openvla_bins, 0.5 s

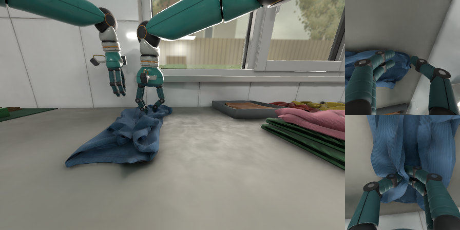R -81 -19 428, -5 93 35, -100 -5 -2, 0, tips 0 -6 142, 12 9 145, -12 8 145. L -217 -104 495, 3 88 47, -14 -47 87, 31, tips 0 25 145, 12 -24 147, -12 -24 147. Base. Head 0 15. Camera 909, 0 -97 -26

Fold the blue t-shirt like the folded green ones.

121 122 128 128 112 171 42 128 102 139 128 150 136 128 150 135 128 128 128 128 128 128 63 128 128 128 128 128 128 128 128 128 128 128 128 128 128
